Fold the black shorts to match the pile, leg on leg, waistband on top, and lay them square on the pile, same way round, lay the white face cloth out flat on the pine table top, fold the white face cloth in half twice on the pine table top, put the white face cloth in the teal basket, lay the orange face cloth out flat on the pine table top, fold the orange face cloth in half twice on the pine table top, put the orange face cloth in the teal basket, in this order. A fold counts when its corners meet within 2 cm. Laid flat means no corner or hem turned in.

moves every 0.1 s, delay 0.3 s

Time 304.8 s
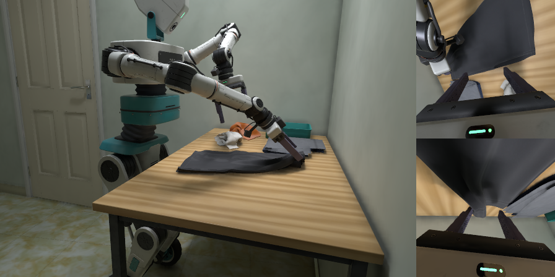C512 R590571513571569516502476597077e480500468 L531544539524596490411526537106e528447613

R502501502495503501500 L499500515498499501500
R503501502495503501507 L498500517498499501500
R503502502494503501500 L497501518497499501500
R503502501493503502511 L497501518497499501500
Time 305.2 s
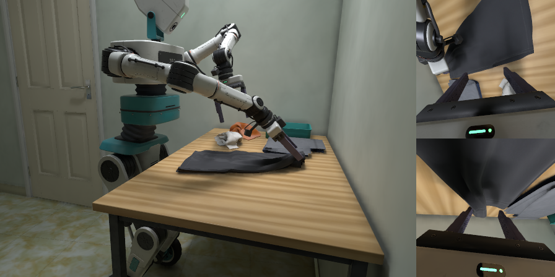C512 R591572514571570511504481598077e482500471 L531544543523597488410526536106e529447617

R503503502492504502500 L498500518497499501500e497499523
R502503502492504502503 L498501517497499501500
R501503502491503501500 L497501516498499501500
R501503501490502501500 L497501514498499502500
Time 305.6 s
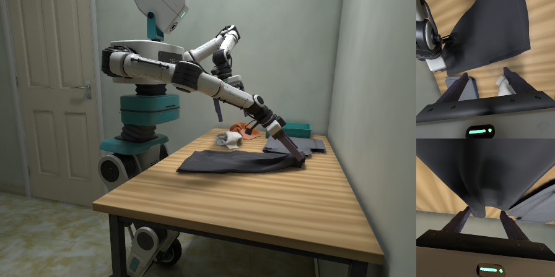C512 R592573514569572501509490599088e485499476 L530544551522596485409526533106e529448628

R500505501489501502500 L498501512498499501500
R500505501488501502500 L498502511498499501500
R500505501489501501500 L498502508
R500505501491500501503 L499501506
